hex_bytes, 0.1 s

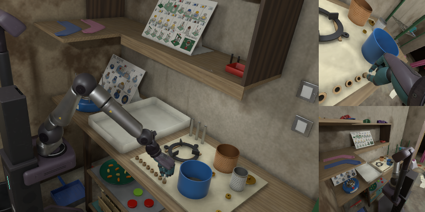R 115 945 1087, 0 100 0, 99 0 -16, 0, tips 15 35 125, 16 56 126, 7 43 74, -10 40 66, -22 39 60. Base. Camera 1008, 4 46 88, 100 -9 0

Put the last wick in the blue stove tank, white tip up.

800800800800800800FFF80082C7F38067DA7F78068007F38008007F38008007F3800800800
